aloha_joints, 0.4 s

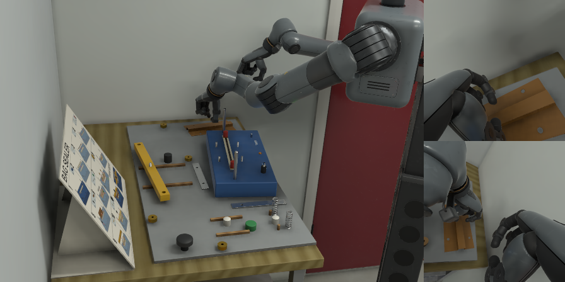R joints 2 51 -19 132 25 -78 44, 499 -253 184, -1 0 -100, 100 0 -1, 4, tips 17 32 108, 25 61 109, 6 44 75, -13 40 66. L joints 54 1 -66 53 32 -46 32, 622 -161 43, -1 1 -100, -80 60 2, 12, tips 18 -26 107, 26 -65 107, 6 -44 73, -13 -41 66. Torso joints 791. Base. Camera 7 1547 840, 30 -85 -44, -94 -35 3
[0.946, 0.015, -1.146, 0.929, 0.561, -0.797, 0.555, 0.12, 0.018, -0.026, 0.107, 0.026, -0.065, 0.107, 0.006, -0.044, 0.073, -0.013, -0.041, 0.066, 0.028, 0.896, -0.327, 2.304, 0.441, -1.356, 0.765, 0.04, 0.017, 0.032, 0.108, 0.025, 0.061, 0.109, 0.006, 0.044, 0.075, -0.013, 0.040, 0.066, 0.791, 0.000, 0.000, 0.000]

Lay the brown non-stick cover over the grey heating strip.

[0.945, 0.011, -1.147, 0.918, 0.565, -0.783, 0.547, 0.17, 0.018, -0.023, 0.107, 0.026, -0.069, 0.109, 0.006, -0.044, 0.075, -0.013, -0.041, 0.067, 0.028, 0.896, -0.326, 2.303, 0.442, -1.355, 0.765, 0.04, 0.017, 0.032, 0.108, 0.025, 0.061, 0.109, 0.006, 0.044, 0.074, -0.013, 0.041, 0.066, 0.791, 0.000, 0.000, 0.000]
